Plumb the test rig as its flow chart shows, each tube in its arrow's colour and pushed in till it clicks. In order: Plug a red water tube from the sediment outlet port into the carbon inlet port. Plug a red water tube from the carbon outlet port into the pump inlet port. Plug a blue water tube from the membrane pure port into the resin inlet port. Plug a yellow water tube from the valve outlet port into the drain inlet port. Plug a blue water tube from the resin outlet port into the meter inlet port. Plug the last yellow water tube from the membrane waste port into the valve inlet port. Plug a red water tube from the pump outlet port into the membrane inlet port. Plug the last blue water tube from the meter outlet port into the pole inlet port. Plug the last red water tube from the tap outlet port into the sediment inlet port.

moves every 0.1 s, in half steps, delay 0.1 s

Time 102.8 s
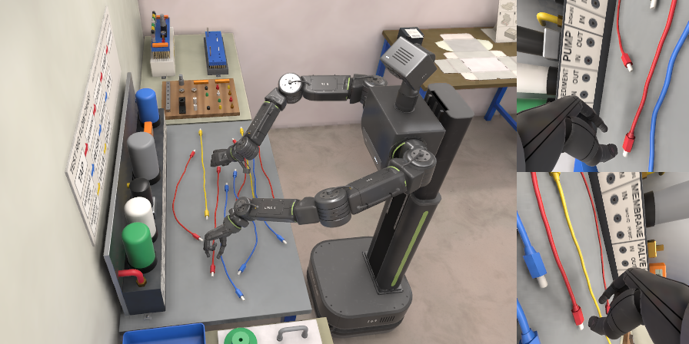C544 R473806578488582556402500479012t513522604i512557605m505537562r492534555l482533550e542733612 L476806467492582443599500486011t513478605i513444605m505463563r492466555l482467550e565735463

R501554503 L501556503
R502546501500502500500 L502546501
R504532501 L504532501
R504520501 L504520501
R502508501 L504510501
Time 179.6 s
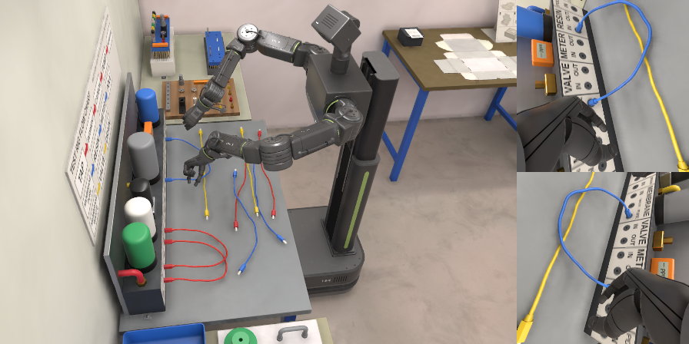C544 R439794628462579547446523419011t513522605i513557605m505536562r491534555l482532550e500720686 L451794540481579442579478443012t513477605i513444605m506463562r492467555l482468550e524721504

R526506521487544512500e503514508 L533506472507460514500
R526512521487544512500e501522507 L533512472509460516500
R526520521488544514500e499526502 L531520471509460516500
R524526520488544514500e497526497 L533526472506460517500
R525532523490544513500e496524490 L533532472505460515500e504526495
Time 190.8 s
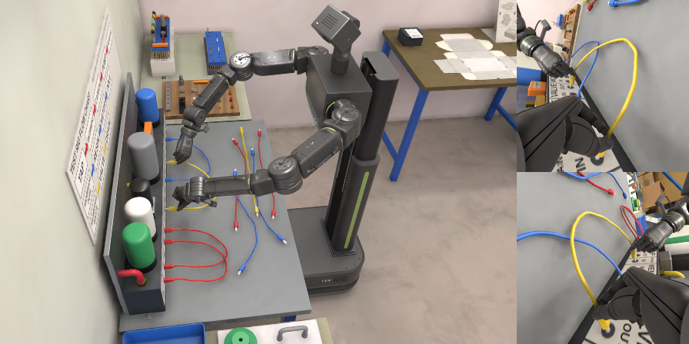C544 R431803581447585503517514402000t511534606i513548607m506538552r491536547l481536543e494736655 L440803517451585481514486402000t511468605i513452606m506462552r492464547l482464542e532736495

hold
Rt503518494i503480493 Lt503487496i503515495
Rt503520493i504478492 Lt503485495i503517494
Rt502518494i502480493 Lt503483493i503519492
Rt501516495i500483494 L501498503t502484494i502517493
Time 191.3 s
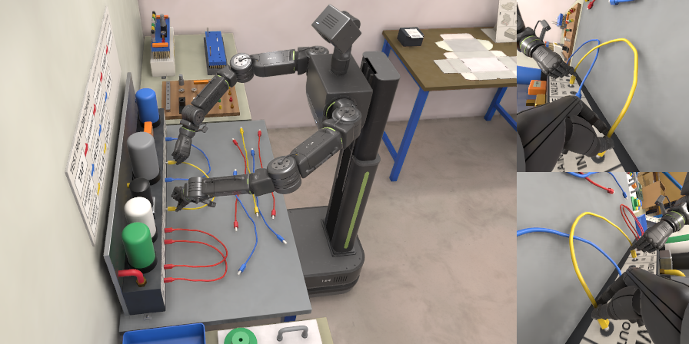C544 R430803580447585503517514402000t513534606i516548607m506538552r491536547l481536543e494737654 L440803517451585481514486402000t512468605i515453607m506462552r492464547l482464542e531736496

R495498502t502520493i502480492 L497498503t502481493i502520492
R487498499t501516495i500483494 L488498502t502483494i502518493
R480498501t502517494 L480498501t503481493i504520492
R480500501t502516495 L479500498t503479491i503522490
R482502501t500517494i499482493 L483500500t503477490i503524489
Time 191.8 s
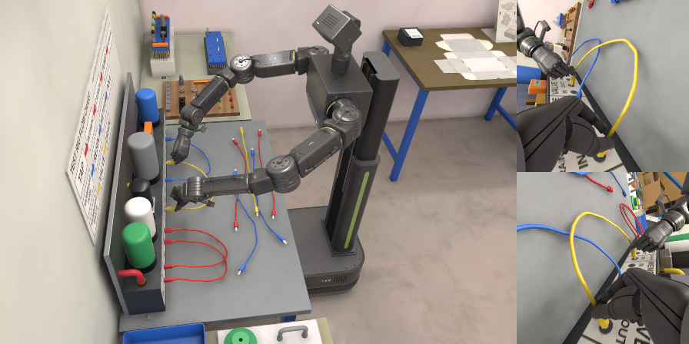C544 R429803580447585503517514402000t514534606i517548607m506538552r491536547l481536543e494738652 L438803517451585481514486402000t512468605i515454606m506462552r492464547l482464542e530737498

R480502501t500520493i498480492 L481500499t503476489i504524488
R478504502t500522492i498478491 L478502495
R474504505t500523491i499475489 L474504494
R475504509t502526490i503473488 L478504489
R474508511t501527489i505471487 L478506489
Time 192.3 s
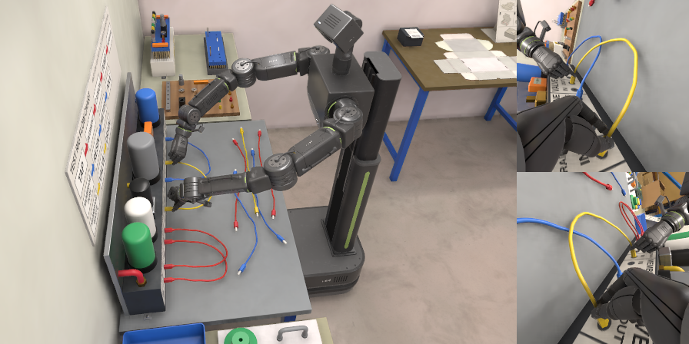C544 R427803580448585503517514402000t514535606i513549607m506538552r491536547l481536543e495741649 L436803517451585481514486402000t513467605i515453606m506462552r492464547l482464542e527739502

R474510511 L479506487
L480506490
R481508510 L485504494
R491508505 L494502500
R499506502e498484514 L503500503
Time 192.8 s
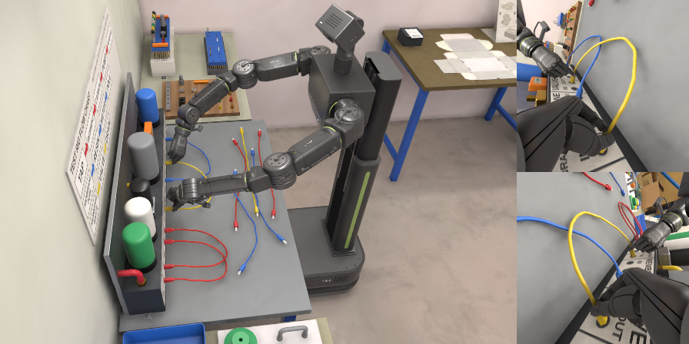C544 R426802580448585502518513403000t516536606i514550607m506538552r491536547l481536543e495741648 L436803516451585481514487402000t515465604i515450607m506462552r492464547l482464542e526740503

R509504499 L510498508
R513502501 L513498510
hold
hold
Lt502481492i504525489
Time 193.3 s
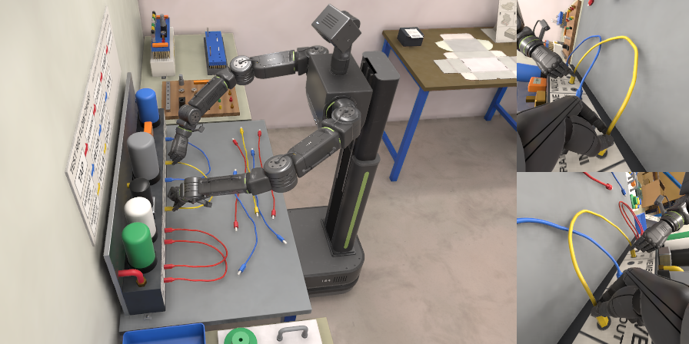C544 R427803580447585503517514402000t515536606i513550607m506538552r491536547l481536543e494738651 L436803517451585481514486402000t513466604i514451607m506462552r492464547l482464542e529738499

Lt502479491i504527488
hold
R506496502
hold
R506498502
R506498502
hold
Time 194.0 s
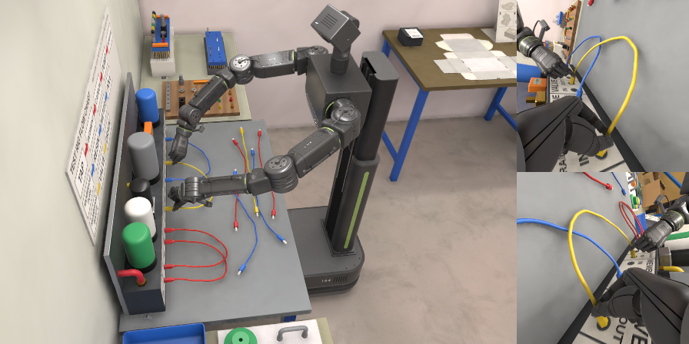C544 R427803580447585503517514402000t515536606i513550607m506538552r491536547l481536543e494737651 L437803517451585481515486402000t512466604i513451607m506462552r492464547l482464542e530737498

R506496502
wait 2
Rt501526489
Rt500522491i505474489m500499501r500499501l500499500 Lt502482492i504523490m500500501r500500501l500501501
Rt499507496i502487495m500499504r500500503l500500502 Lt501494497i501510496m500501505r500501504l501502502
Rt498492499i500502498m500499505r500498507l501497504 Lt501507500i500496499m500500507r500502506l501503505
Rt498490499i499509499m500499506r500498507l501498504 Lt501511500i499490499m500501508r500502507l501502506
Rt499488498i500508498m500500503l500499503 Lt501512500i499492498
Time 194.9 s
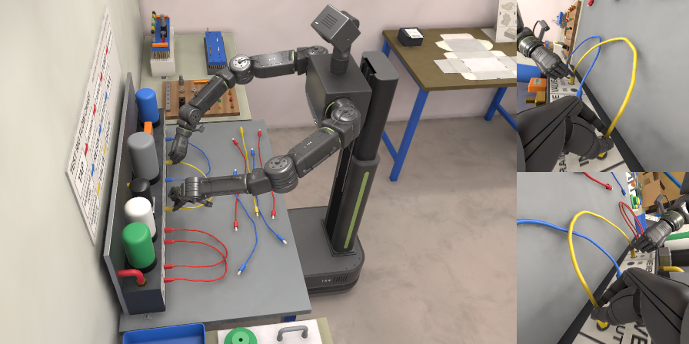C544 R427802580447585503517514402000t513532605i513550606m506537556r491535551l482534546e494737651 L437803517451585481514486402000t512469604i513450606m506463558r492465551l482467546e530737498

R503498503l500500501 Lt500508500i499494499
Rt500495500i500501500m500500502r500500502l500500501 Lt500503500i500499500m499500502r500500501l500500501
Rt500499500l501500501 Ll500500501
R504498501 L503496503t500499500
R507494503t500501500i500499500m500500502l500500501 L507492503
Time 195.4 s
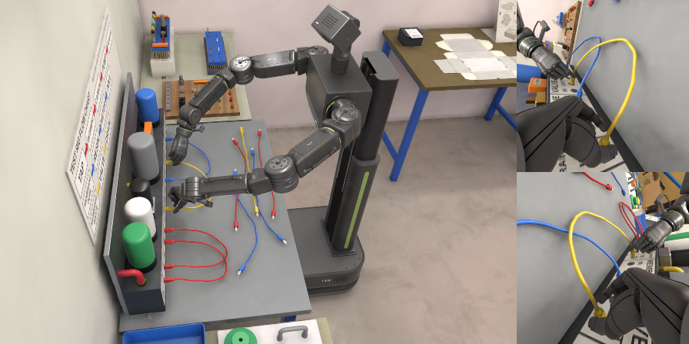C544 R428803580447585503517514402012t512522604i513557606m506537560r491534556l482533548e494738651 L437803517451585481514486402013t513478604i513443605m505463562r492466555l482468550e530737498

R513486505l500500501 L511482504
R520474508500502500500l500500501 L517470505
R524464516502508501500 L522462511498496499500
R524460527504516501500 L524458514496492500500
R521464539507526503500l500500501 L524462520494488500500
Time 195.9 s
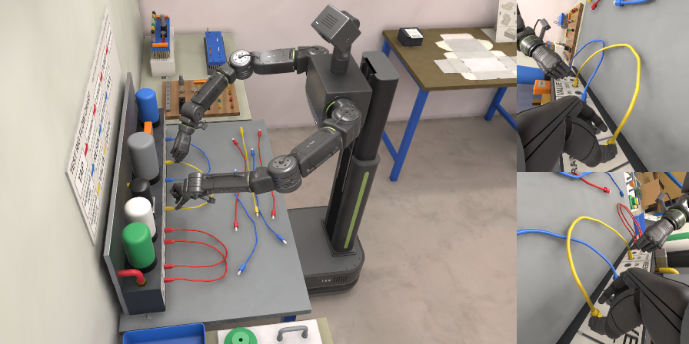C544 R430798581447585505514515402011t512522604i513556605m506536562r491534556l482533549e494734655 L440799518451585480516486402012t513478604i513443606m505463562r492466555l482467550e532734495

R518474552509536504500e502426522 L520470525491484501500
R515484560509542504500e503430514 L519480529489482500500
R512492565510544502500 L516488530489480500500
R512498565510546502500 L515494532489480500500
R512500567510548502500e503494525 L515498532492478499500
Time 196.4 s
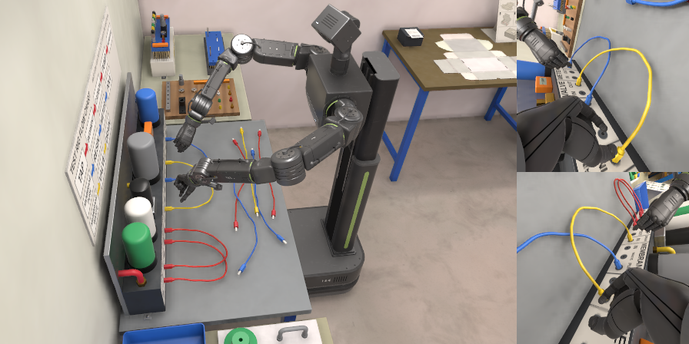C544 R433794593449582525488522403011t512522604i513556605m506537562r491534556l482533550e494719660 L443794522454583468528479406012t513478604i513443606m505463562r492466555l482467550e534724493

R511500565508548501500 L515498532492478499500
R508498566506548502500 L516498530494478500500
R508498566504546501500 L518498531496478500500e487480516
R510498567501546503500 L519498529499478502500
R510498567500546504500 L517498528503478503500
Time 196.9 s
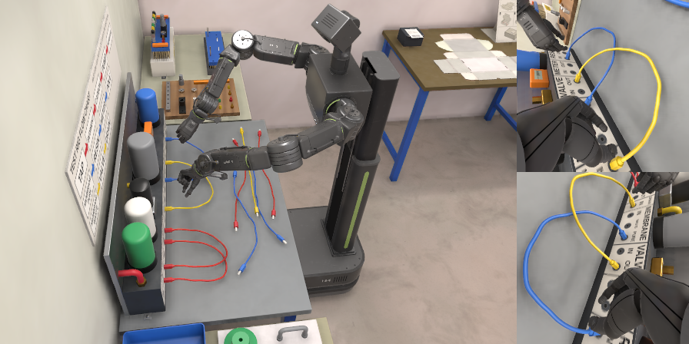C544 R435794608460580544455525414011t512522604i513556605m506537562r491534556l482533550e494717666 L446794528460581457542474413012t513478604i513443606m505463562r492466555l482467550e531716497

R510498567498546506500 L515498528504478506500e498514499
R510498567495546507500 L515498528508478507500
R511500565492546510500 L516500526510478508500
R511502565490544513500 L516500526511478511500
R509504564490544513500 L516504524513478512500
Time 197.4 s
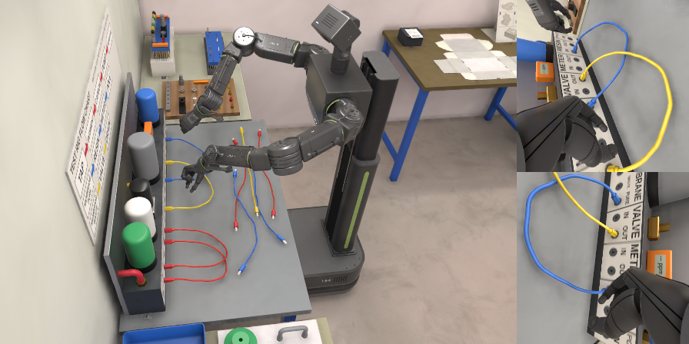C544 R437794622473580553428520433011t512522604i513556605m506537562r491534556l482533550e496718673 L449794534464581454557480420012t513478604i513443606m505463562r492466555l482467550e531718496

R509508564491544516500e507512526 L516508526513478512500
R509510564491544516500e506510522 L516512526514480512500
R511510565492544514500 L516512526512480513500
R510510567492544514500 L516510524510480513500
R509508564495544513500e505508515 L516506524509480510500
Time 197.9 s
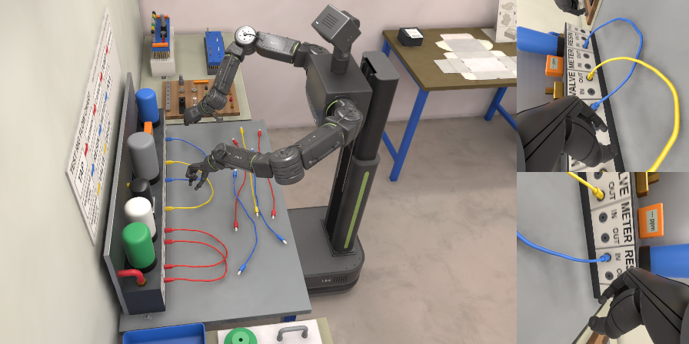C544 R439796635482582555409507459011t512522604i513556605m506537562r491534556l482533550e498720680 L452796539464582456570493429012t513478604i513443606m505463562r492466555l482467550e533725494

R510504562496542509500e504500510 L516504526507480509500
R508500551499536508500 L511500522506482507500
R507498537500526506500 L509500515502488505500
R504498523499516504500 L505498509501492503500
R504500512500508500500
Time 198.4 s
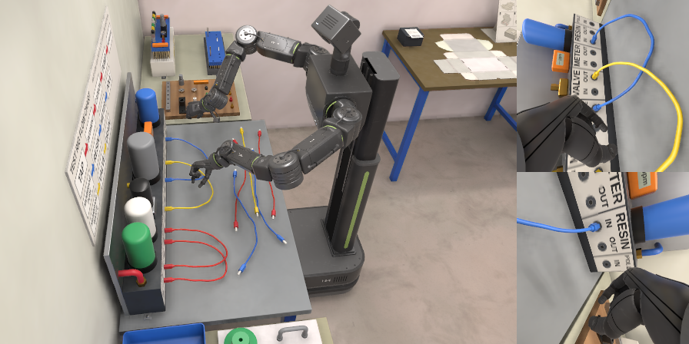C544 R441797646491582556401500484011t512522604i513556605m506537562r491534556l482533550e499721683 L455797543465582455578500438012t513478604i513443606m505463562r492466555l482467550e532730495

hold
hold
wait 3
R501498498
hold
hold
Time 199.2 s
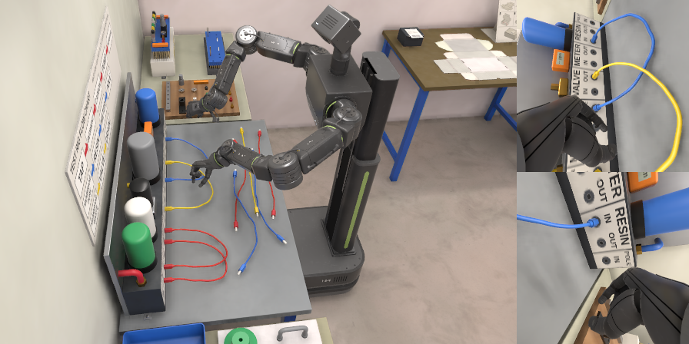C544 R441797647492582557401500486011t512522604i513556605m506537562r491534556l482533550e499721683 L455797543465582455579500439012t513478604i513443606m505463562r492466555l482467550e532731495

hold
B500501500
L504498501 B497505500
B493513500
B488523500
B483532500
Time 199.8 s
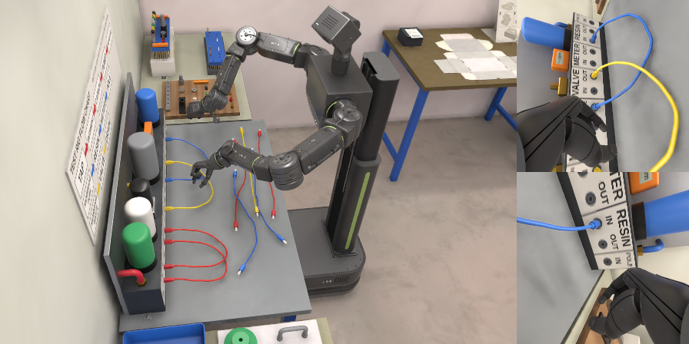C544 R442798646492582556401500486011t512522604i513556605m506537562r491534556l482533550e501721681 L456797542465582454579499439012t513478604i513443606m505463562r492466555l482467550e534731493

B478539500
B475545500
B473551499
B471555499
B469557500
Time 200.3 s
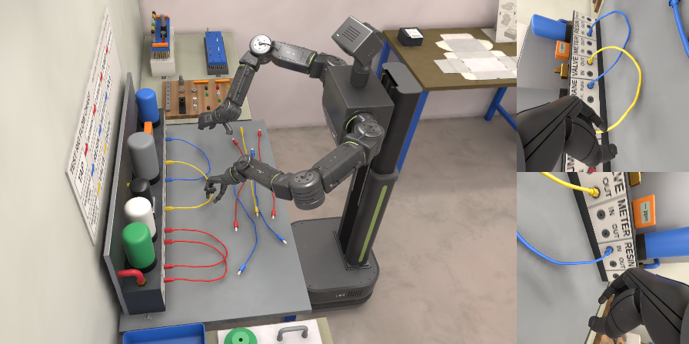C544 R458797625492582557401500486011t512522604i513556605m506537562r491534556l482533550e516721661 L472796521465582455579500439012t513478604i513443606m505463562r492466555l482467550e549731472

B468558500
L503498499 B468559500
B469557500
B471554500
B473549500
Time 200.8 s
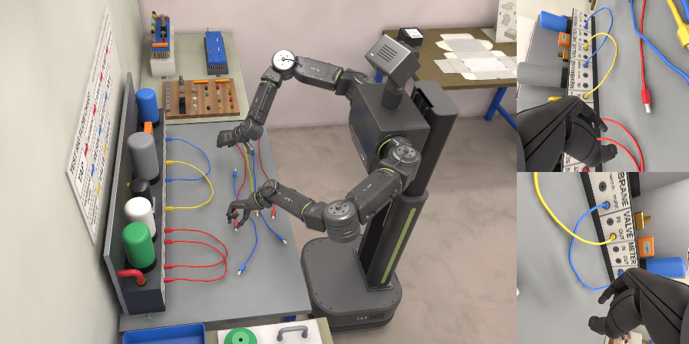C544 R480797595492582557401500486011t512522604i513556605m506537562r491534556l482533550e538721632 L494797492465582455579500439012t513478604i513443606m505463562r492466555l482467550e571731443

B476544499
B480537499
B485529500
B489521501
B494512500
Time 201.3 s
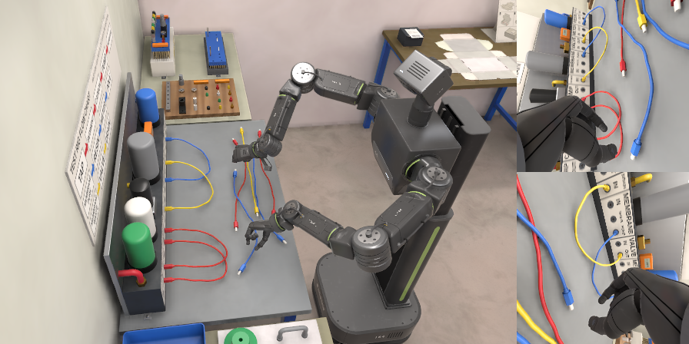C544 R495797575492582557401500487011t512522604i513556605m506537562r491534556l482533550e553721611 L509797471465582455579500438012t513478604i513443606m505463562r492466555l482467550e585731423

hold
hold
hold
hold
hold
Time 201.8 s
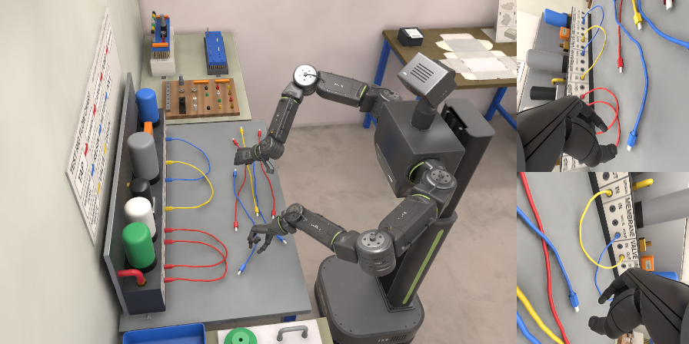C544 R497798573493582557401500487011t512522604i513556605m506537562r491534556l482533550e555721608 L510797469465582455579499438012t513478604i513443606m505463562r492466555l482467550e587731420

hold
hold
hold
R493510501 L494512500
R485524500 L486526498
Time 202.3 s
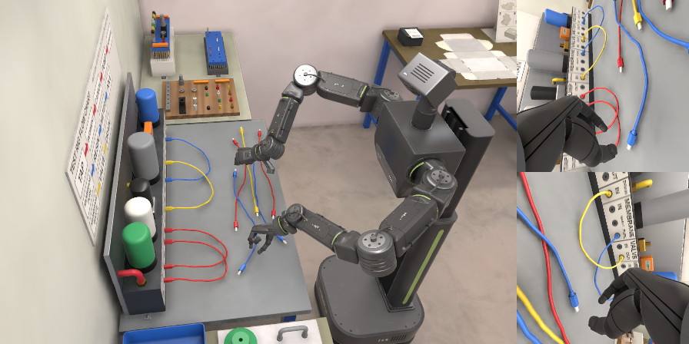C544 R497797573492582557401500487011t512522604i513556605m506537562r491534556l482533550e555721608 L511797469465582455579500438012t513478604i513443606m505463562r492466555l482467550e588731420

R473544498 L474546496
R465560497 L465560497
R466568499 L467570497
R472568500 L473570498
R483558500e493540469 L484558498
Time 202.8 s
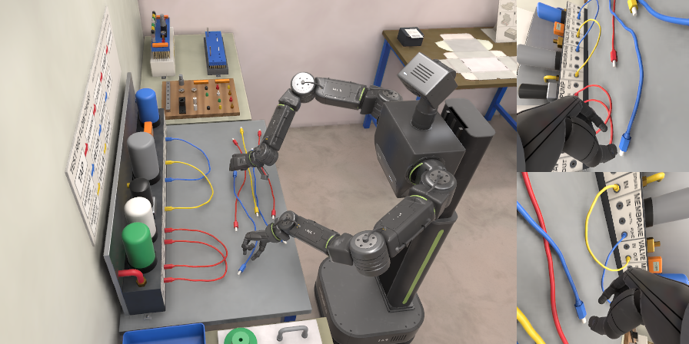C544 R491807572493582557401501487011t512522604i513556605m506537562r491534556l482533550e553728604 L505807468465582455579499438012t513478604i513443606m505463562r492466555l482467550e584737424

R494546500e493532474 L494546500
R500530500 L500530500e496516511
R502520501 L502520501
L502508501
hold
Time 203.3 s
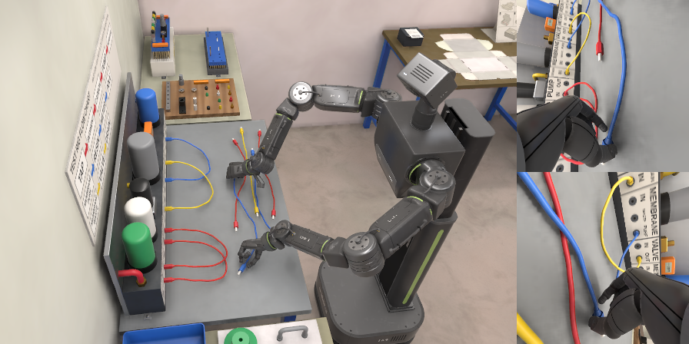C544 R489816572493582557401500487011t512522604i513556605m506537562r491534556l482533550e552734599 L502816468465582455579500438012t513478604i513443606m505463562r492466555l482467550e583742427

hold
Li500501500
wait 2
Rt500504500i500495500 Lt500496500i500506500
hold
Rt501505500i501495500 Li501507499
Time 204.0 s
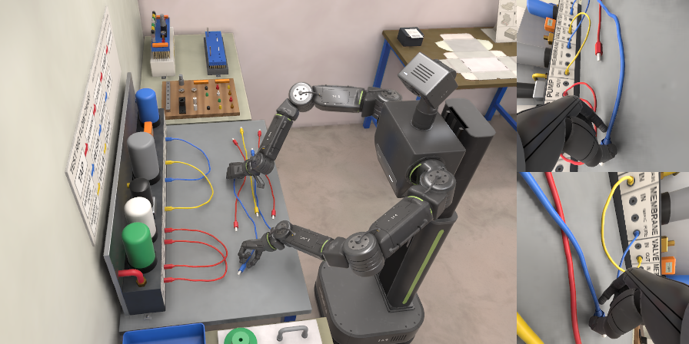C544 R489817572492582557401500487009t512524604i512555606m506537562r491534556l482533550e552734599 L503816468465582455579500438010t512476604i512444606m505463562r492466555l482467550e583743428

Rt501504500i501493500 Lt500496500i501508499
Rt500504500 Li501508499
Rt500504500i501492499 Lt500497500i501506500
Rt500504500i501490499 Lt500496500i501506500
Rt500504500i501491499 Lt500496500i501507499
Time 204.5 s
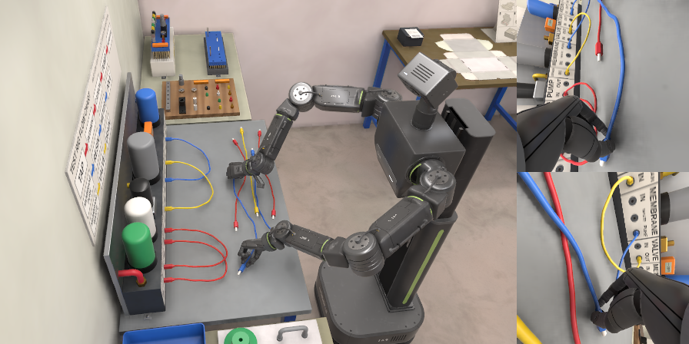C544 R488816572492582557401500487001t513530604i513550606m506537562r491534556l482533550e552734599 L502816468465582455579500438002t513471604i513451606m505463563r492466555l482467550e583743428

Rt500504500i501493499 Lt500498500i501506499
Rt501508498i502488496r500500499l501500499 Lt501492497i502512496m500500499
Rt502517494i504480492m500500498r500500497l501500498 Lt502484494i504520492m501500497r500500498l500500498
Rt503523490i505473488m500500497 Lt503478491i505525488l501500498
Rl501500498 Lm500500497r500500497
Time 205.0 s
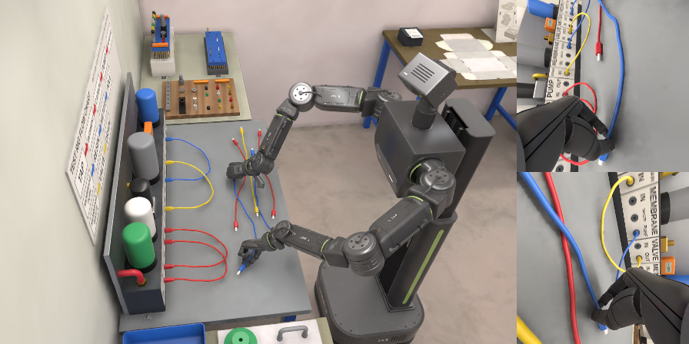C544 R488816572492582557401500487000t513532605i513547606m506537561r491534554l482533549e552734599 L502816468465582455579500438000t513470604i514455606m505463561r492466554l482467549e583743428

Rm500500497r500500498l500500498 Lm500500497l501500498
Rm500500497r500500498 Lr500500498
Rr500500498l500500498 Lm500500497r500500498l500500498
R504498500 L502498501r500500498l500500498
R505492498m500500497r500500498l501501498 L502492501
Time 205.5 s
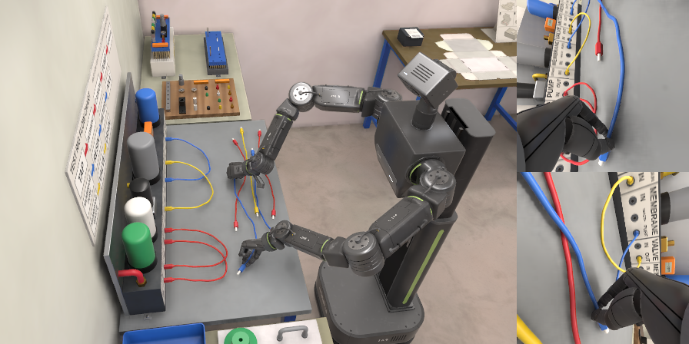C544 R489816572492582557401500487000t513531605i513546606m506537557r492534551l482533546e552734599 L503816468465582455579500438000t513470604i514455606m505463557r492466551l483467546e583743428

R505478493 L502478505m500500498r500500498l500500498
R504458489t502520492i504478490r500500498l500501498 L500458511t501485495i503517493m500500498r500500498l500499498
R504448489t501514495i503484494m500501498r500501498 L501448513t501490497i502512496m500500498
R504452489t501512496i502486495 L501450513m500499498r500499498
R504464491r500501498l500501499 L500464511i502513495l500499499
